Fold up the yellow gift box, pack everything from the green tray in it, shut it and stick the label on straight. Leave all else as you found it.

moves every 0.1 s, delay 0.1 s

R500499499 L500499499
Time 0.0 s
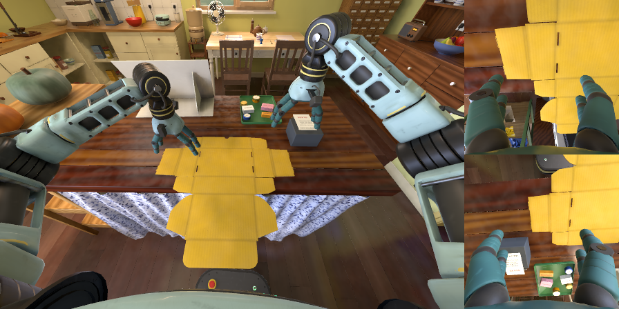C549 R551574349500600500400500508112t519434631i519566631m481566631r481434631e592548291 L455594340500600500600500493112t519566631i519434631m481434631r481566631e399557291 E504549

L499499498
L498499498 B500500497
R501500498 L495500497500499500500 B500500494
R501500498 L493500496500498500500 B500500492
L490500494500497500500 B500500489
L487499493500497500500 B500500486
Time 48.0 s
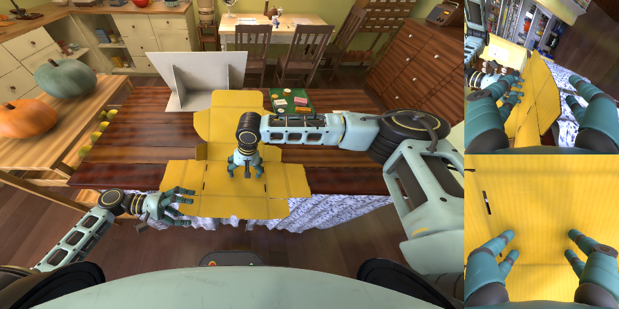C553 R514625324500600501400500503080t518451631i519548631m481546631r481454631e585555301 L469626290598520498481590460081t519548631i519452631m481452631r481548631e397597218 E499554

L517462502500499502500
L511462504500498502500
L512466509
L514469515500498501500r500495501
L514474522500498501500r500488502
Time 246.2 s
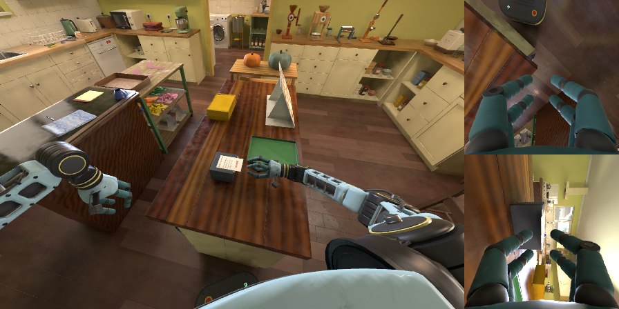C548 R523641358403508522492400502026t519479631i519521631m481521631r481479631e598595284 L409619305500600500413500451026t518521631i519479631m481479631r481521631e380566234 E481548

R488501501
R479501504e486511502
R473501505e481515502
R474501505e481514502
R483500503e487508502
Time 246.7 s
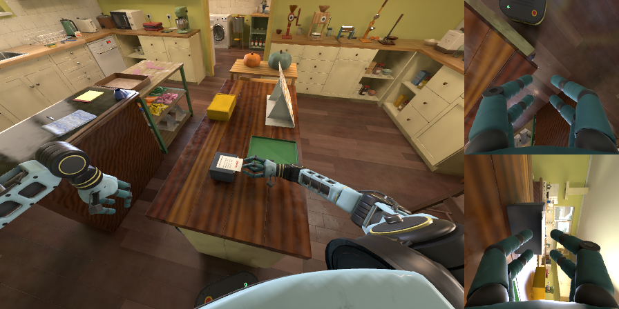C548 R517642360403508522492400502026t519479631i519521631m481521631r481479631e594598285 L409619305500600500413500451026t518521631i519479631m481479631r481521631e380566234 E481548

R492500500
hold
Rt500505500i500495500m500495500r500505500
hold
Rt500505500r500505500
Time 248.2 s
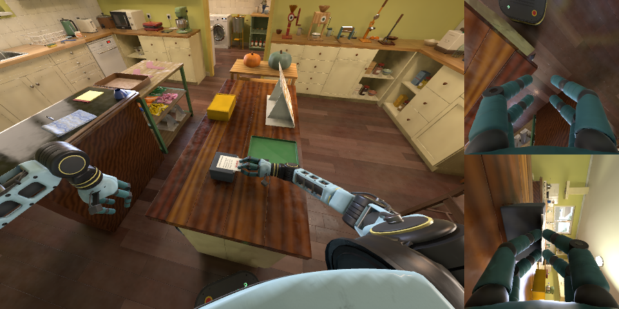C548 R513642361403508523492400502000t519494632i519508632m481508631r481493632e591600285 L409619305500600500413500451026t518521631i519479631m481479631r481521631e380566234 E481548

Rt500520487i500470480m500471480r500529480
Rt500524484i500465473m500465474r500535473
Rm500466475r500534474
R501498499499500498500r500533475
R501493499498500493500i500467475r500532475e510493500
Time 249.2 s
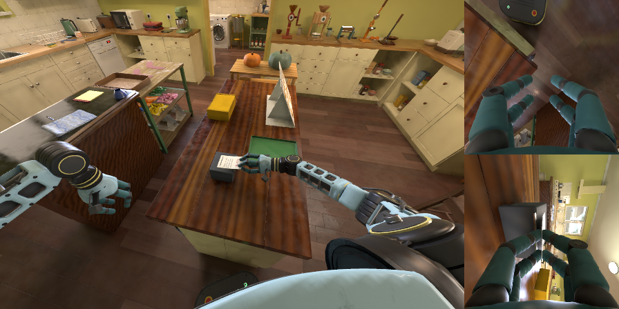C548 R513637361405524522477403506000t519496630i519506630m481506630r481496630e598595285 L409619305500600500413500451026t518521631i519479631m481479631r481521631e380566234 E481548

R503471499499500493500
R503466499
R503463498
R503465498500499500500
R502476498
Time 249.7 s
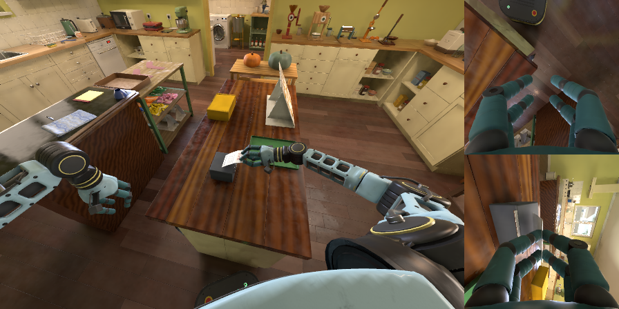C548 R515624360409534522467406508000t519496630i519506630m481506630r481496630e605584286 L409619305500600500413500451026t518521631i519479631m481479631r481521631e380566234 E481548

hold
hold
hold
hold
B500501499
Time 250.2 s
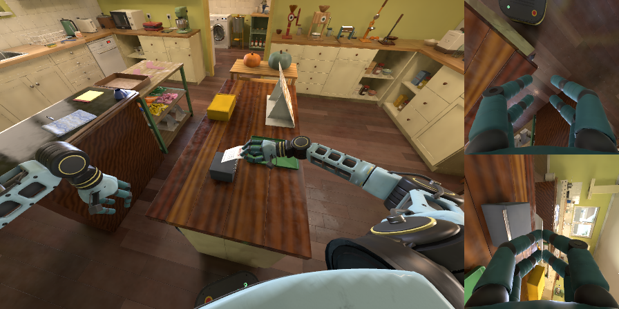C548 R515619360408534521467406507000t519496630i519506630m481506630r481496630e607581287 L409619305500600500413500451026t518521631i519479631m481479631r481521631e380566234 E481548

B500505497
B501512492
B502520487
B503527482
B503534478
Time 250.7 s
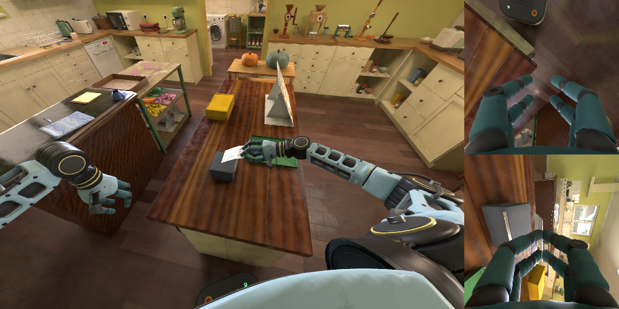C548 R514619360408533521467406507000t519496630i519506630m481506630r481496630e606581286 L408619305500600500413500451026t518521631i519479631m481479631r481521631e378566234 E481548

B504541473
B504547469
B505552465
B506557462
B507561460
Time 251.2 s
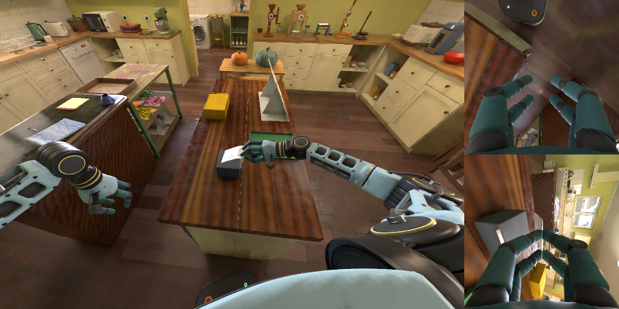C548 R515619360408534521467406507000t519496630i519506630m481506630r481496630e606581287 L408619305500600500413500451026t518521631i519479631m481479631r481521631e379566234 E481548

B507563458
B507565457
B508567456
B508567455
B507566455
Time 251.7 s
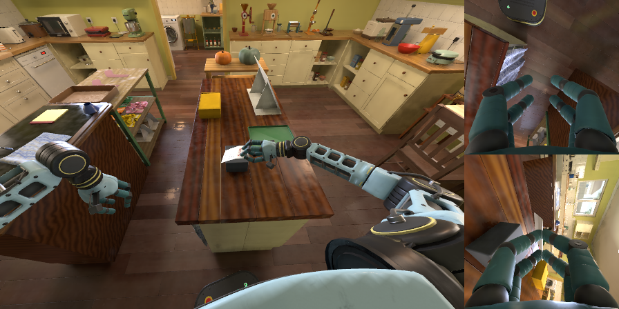C548 R515619360408534521467406507000t519496630i519506630m481506630r481496630e607581287 L409619305500600500413500451026t518521631i519479631m481479631r481521631e379566234 E481548

B507565457
B507563458
B507560460
Rt500521487 B506556463
B505551467
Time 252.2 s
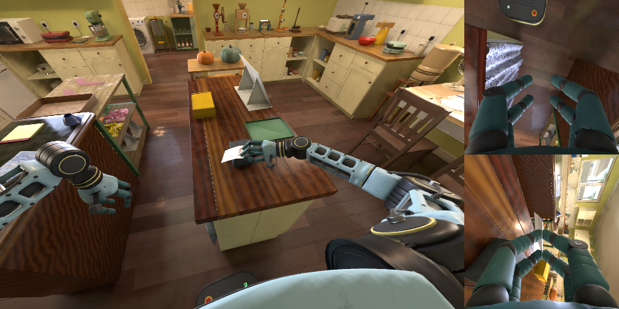C548 R515619360408534521467406507000t519496630i519506630m481506630r481496630e607581287 L409619305500600500413500451026t518521631i519479631m481479631r481521631e380566235 E481548

B504545470
B504539474
B503533478
B502526482
B502519487
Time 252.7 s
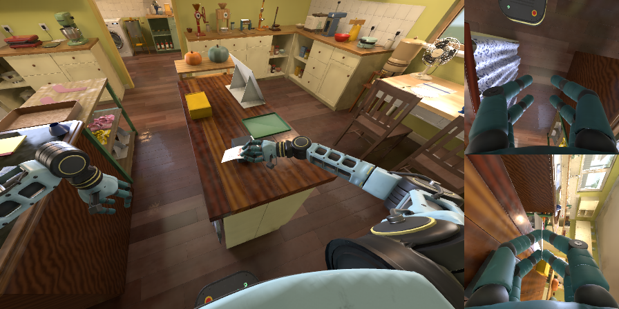C548 R515618360408534521467406507000t519496630i519506630m481506630r481496630e607581286 L409619305500600500413500451026t518521631i519479631m481479631r481521631e379566235 E481548

B501511493
B500504497
B500503495
B501508488
B502514480
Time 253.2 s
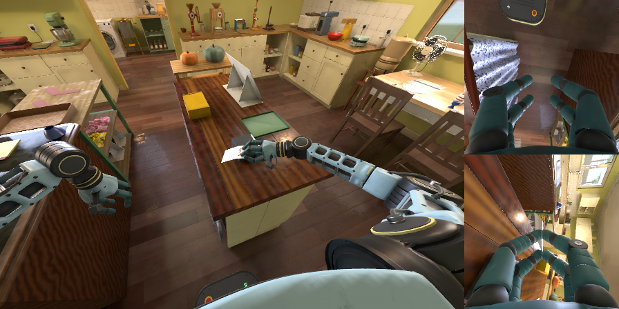C548 R515619360408534521467406507000t519496630i519506630m481506630r481496630e607581286 L409619305500600500413500451026t518521631i519479631m481479631r481521631e380566234 E481548

B502519473
B502524465
B503529458
B504533452
B505537446
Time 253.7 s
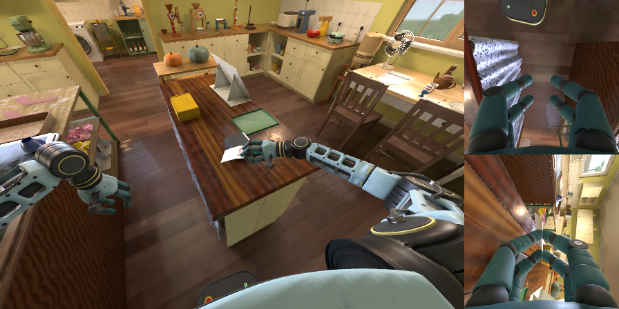C548 R515619360408534521467406507000t519496630i519506630m481506630r481496630e607581287 L409619305500600500413500451026t518521631i519479631m481479631r481521631e380566234 E481548

B506540439
B507544434
B507547430
B507550426
B508552423
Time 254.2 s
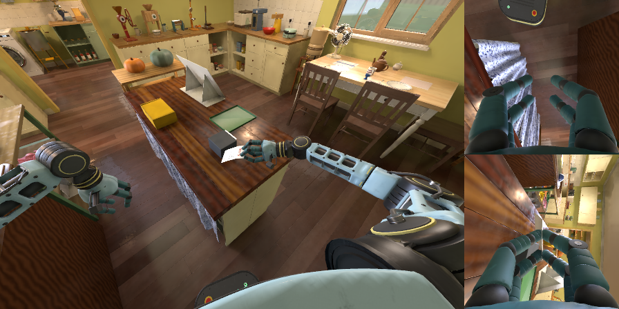C548 R515619360408534521467406507000t519496630i519506630m481506630r481496630e607581287 L409619305500600500413500451026t518521631i519479631m481479631r481521631e379566234 E481548

B508554420
B508555418
B509556417
B509557417
B509557417
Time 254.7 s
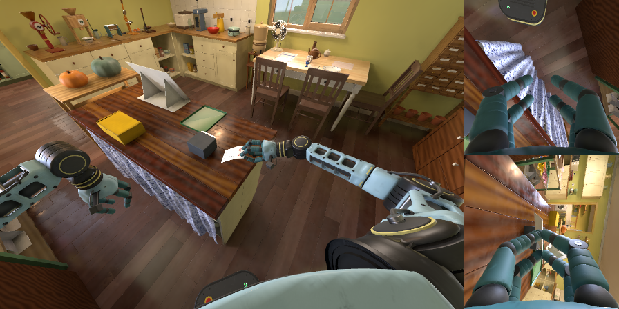C548 R515619360408534521467406507000t519496630i519506630m481506630r481496630e607582287 L409619305500600500413500451026t518521631i519479631m481479631r481521631e380566235 E481548

B509555418
B509554419
B508553422
Ri500466474m500467475r500532474 B507551425
B507548429
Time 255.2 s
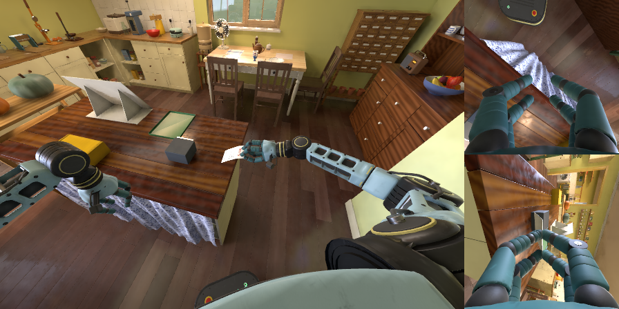C548 R515619360408534521467406507000t519496630i519506630m481506630r481496630e607581287 L409619305500600500413500451026t518521631i519479631m481479631r481521631e380566234 E481548

B507545433
B506542438
B505538443
B504534450
B504530456
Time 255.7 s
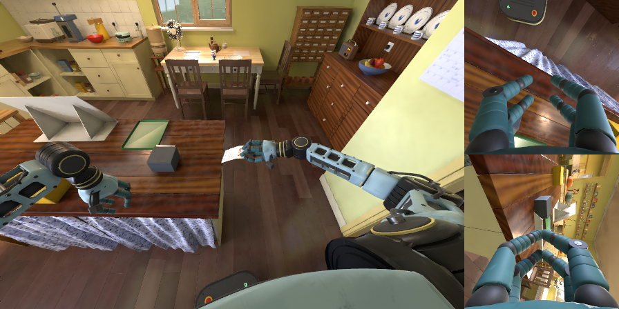C548 R515619360408534521467406507000t519496630i519506630m481506630r481496630e608581287 L409619305500600500413500451026t518521631i519479631m481479631r481521631e380566234 E481548

B503525463
B502520470
Rt499520488 B501515478
B501510485
B501505493
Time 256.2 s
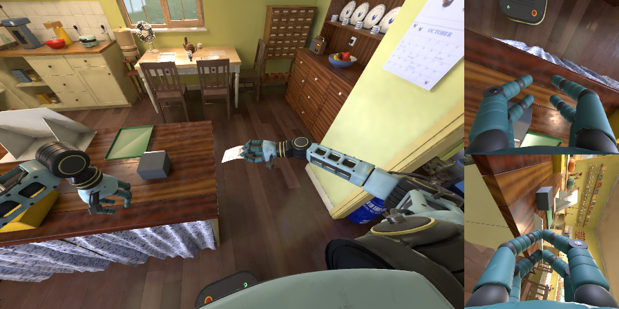C548 R515619360408534521467406507000t519496630i519506630m481506630r481496630e608581287 L409619305500600500413500451026t518521631i519479631m481479631r481521631e380566234 E481548

B500503498
B500505499
B501510499
B502516498
B502522497
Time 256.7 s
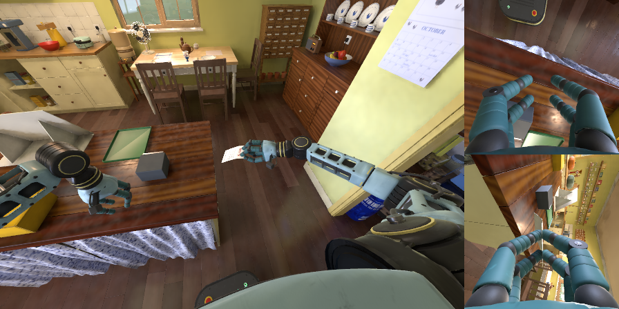C548 R515619360408533521467406507000t518496630i519506630m481506630r481496630e606581286 L408619305500600500413500451026t518521631i519479631m481479631r481521631e378566234 E481548

B502526497
B502531496
B503535495
B503540495
B504544495
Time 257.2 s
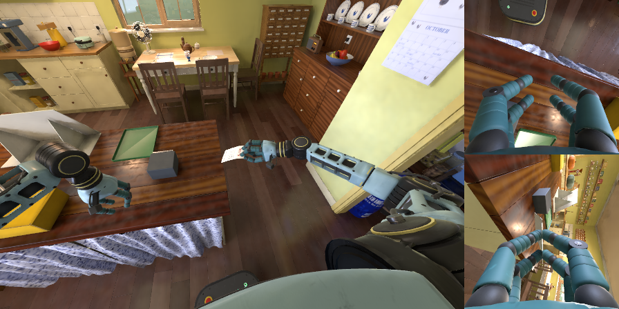C548 R515619360408534521467406507000t518496630i519506630m481506630r481496630e607581286 L409619305500600500413500451026t518521631i519479631m481479631r481521631e379566234 E481548

B504548494
B504552493
B505555492
B505558492
B505561492
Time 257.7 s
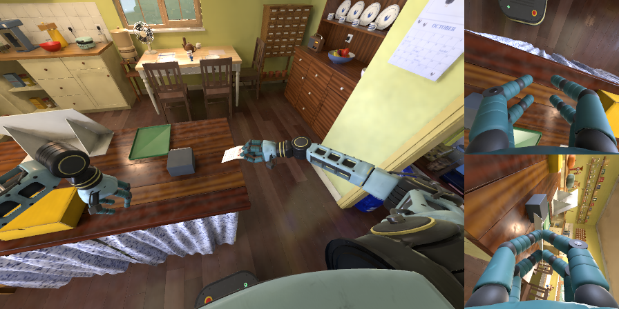C548 R515619360408534521467406507000t518496630i519506630m481506630r481496630e607581287 L409619305500600500413500451026t518521631i519479631m481479631r481521631e379566234 E481548

B505563492
B506565492
B506567491
B506569491
B506569491
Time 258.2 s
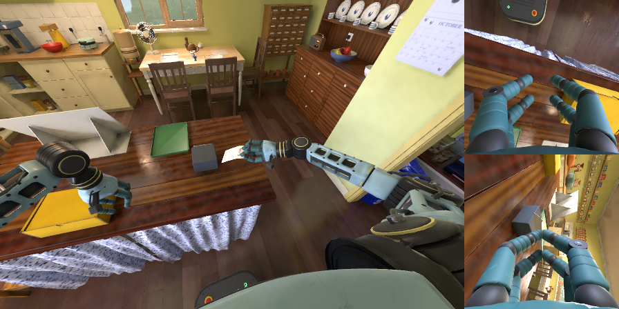C548 R515619360408534521467406507000t518496630i519506630m481506630r481496630e607581287 L409619305500600500413500451026t518521631i519479631m481479631r481521631e379566234 E481548

B506570491
B506570490
B507570490
B507569491
B506569491
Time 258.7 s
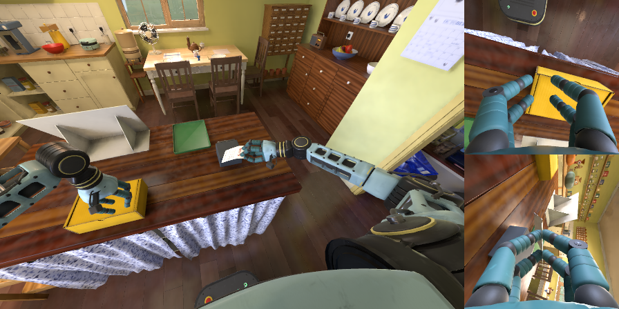C548 R515619360408534521467406507000t518496630i519506630m481506630r481496630e607581287 L409619305500600500413500451026t518521631i519479631m481479631r481521631e380566234 E481548

B505567491
B505565492
R501499498 B506563492
B506561492
B505558492
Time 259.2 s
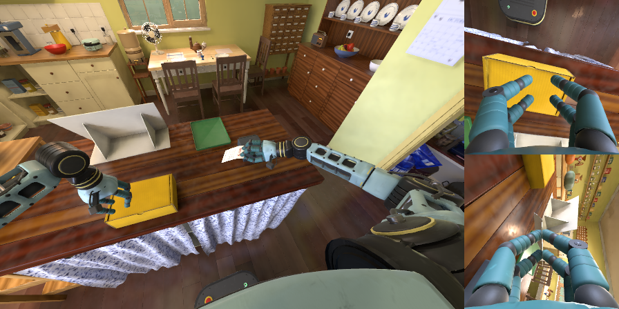C548 R515618360408534521467406507000t518496630i519506630m481506630r481496630e607581287 L409619305500600500413500451026t518521631i519479631m481479631r481521631e380566234 E481548

B504555493
B504552493
B504548494
B504544494
B504540495
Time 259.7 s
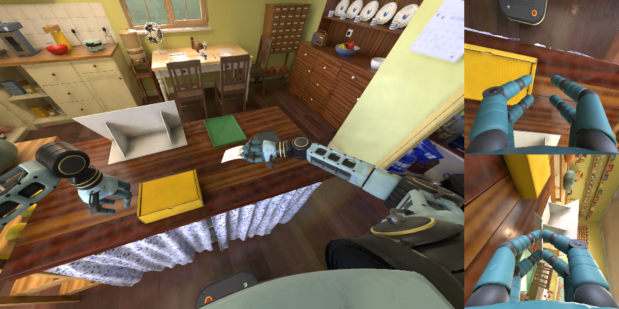C548 R515618360408534521467406507000t518496630i519506630m481506630r481496630e608581287 L409619305500600500413500451026t518521631i519479631m481479631r481521631e380566234 E481548

B503536495
B502531496
B502526496
B502521497
B502516498
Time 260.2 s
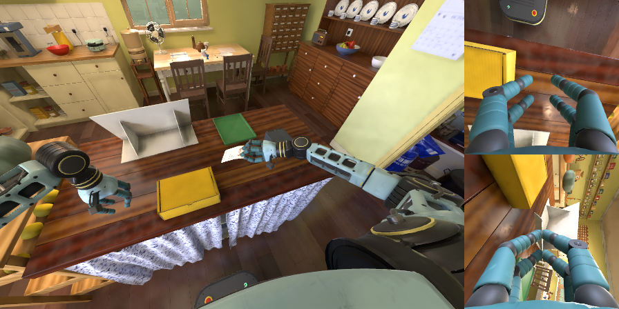C548 R515618360408534521467406507000t518496630i519506630m481506630r481496630e608581287 L409619305500600500413500451026t518521631i519479631m481479631r481521631e380566234 E481548

Rt501520488i500466473m500467474 B501511499
hold
hold
hold
hold
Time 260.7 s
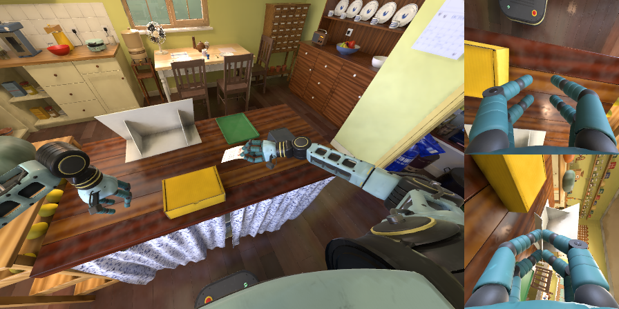C548 R515619360408534521467406507000t519496630i519506630m481506630r481496630e608581287 L409619305500600500413500451026t518521631i519479631m481479631r481521631e381566234 E481548

hold
hold
E502501
E518506
E546515
